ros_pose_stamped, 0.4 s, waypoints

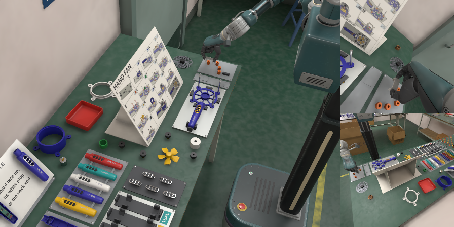R 466 -232 826, 0 0 -100, 100 -4 0, 18, tips 15 24 124, 16 69 126, 6 44 67, -9 40 59, -21 40 53. Base. Camera 194 1232 1963, 20 -67 -72, -94 -34 5
pose: {position: {x: 0.4658, y: -0.2316, z: 0.8258}, orientation: {x: -0.721, y: -0.693, z: 0.001, w: 0.000}}
gripper: {position: 0.0177}
thumb: {thumb_x: 0.0153, thumb_y: 0.0237, thumb_z: 0.1240}
index: {index_x: 0.0158, index_y: 0.0691, index_z: 0.1255}
middle: {middle_x: 0.0064, middle_y: 0.0436, middle_z: 0.0668}
ring: {ring_x: -0.0095, ring_y: 0.0397, ring_z: 0.0591}
little: {little_x: -0.0211, little_y: 0.0396, little_z: 0.0534}
base: {forward: 0.0000, left: 0.0000, turn_left: 0.000}

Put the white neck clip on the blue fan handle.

pose: {position: {x: 0.4536, y: -0.1594, z: 0.8755}, orientation: {x: -0.717, y: -0.697, z: 0.001, w: 0.002}}
gripper: {position: 0.0032}
thumb: {thumb_x: 0.0172, thumb_y: 0.0405, thumb_z: 0.1201}
index: {index_x: 0.0177, index_y: 0.0523, index_z: 0.1212}
middle: {middle_x: 0.0064, middle_y: 0.0436, middle_z: 0.0643}
ring: {ring_x: -0.0095, ring_y: 0.0408, ring_z: 0.0575}
little: {little_x: -0.0213, little_y: 0.0411, little_z: 0.0514}
base: {forward: 0.0000, left: -0.0001, turn_left: 0.000}
